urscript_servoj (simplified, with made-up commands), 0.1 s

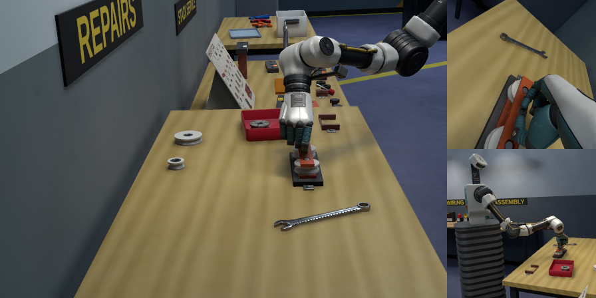R joints 25 26 78 50 -78 -46, 529 -346 47, -1 -1 -100, 75 66 -1, 4, tips 17 32 106, 18 60 107, 7 43 71, -10 40 63, -21 39 58. Torso joints 441. Base. Camera 1541 540 534, -62 -71 -33, -75 66 -4
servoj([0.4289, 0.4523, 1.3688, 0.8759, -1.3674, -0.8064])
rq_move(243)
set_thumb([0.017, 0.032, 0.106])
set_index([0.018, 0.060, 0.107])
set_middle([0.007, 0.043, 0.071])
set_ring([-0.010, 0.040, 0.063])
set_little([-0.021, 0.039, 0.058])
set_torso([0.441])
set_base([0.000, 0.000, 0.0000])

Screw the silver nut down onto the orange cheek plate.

servoj([0.2958, 0.3913, 1.5458, 0.5508, -1.2150, -0.2724])
rq_move(255)
set_thumb([0.018, 0.040, 0.103])
set_index([0.020, 0.050, 0.103])
set_middle([0.007, 0.043, 0.068])
set_ring([-0.010, 0.040, 0.060])
set_little([-0.020, 0.040, 0.055])
set_base([0.000, 0.000, -0.0001])
